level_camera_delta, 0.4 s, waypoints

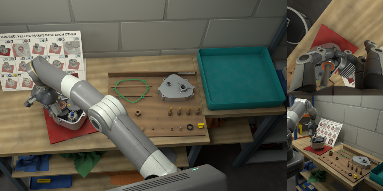R -368 1306 755, -4 100 -8, -74 2 67, 0, tips 0 -14 158, 30 96 176, 0 9 160, -30 95 176. Base. Camera 1441, 4 84 54, 100 -4 0

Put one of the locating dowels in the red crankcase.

R501514501500500500499t500504497i500500500m500492496r500500500
